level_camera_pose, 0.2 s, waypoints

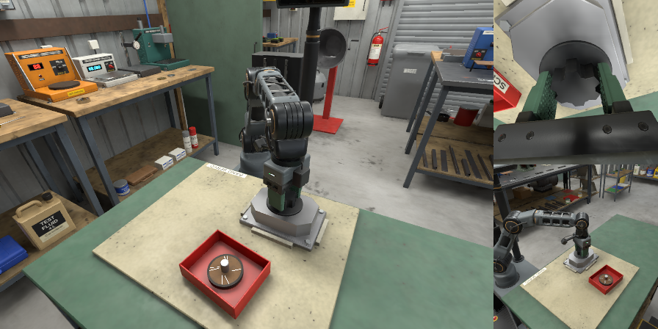R 78 369 436, 0 100 0, 72 0 69, 51. Base. Camera 454, -2 54 84, 100 3 0
R520592359500600500572500569051 B500500500

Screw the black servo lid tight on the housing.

R519592359500600500596500529041
